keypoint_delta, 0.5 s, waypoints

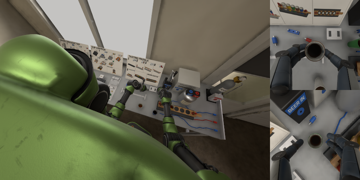R 299 889 408, 38 89 24, 54 0 -84, 63, tips 0 -41 146, 12 40 147, -12 40 147. L 86 850 445, 17 89 42, 92 0 -39, 40, tips 0 29 145, 12 -29 146, -12 -28 146. Base. Camera 990, 0 89 45, 100 0 0

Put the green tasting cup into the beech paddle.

R499540499507499491495499510t500506500i500494500m500494500 L500500500486500506514500494t500491498i500507498m500507498 B500500500
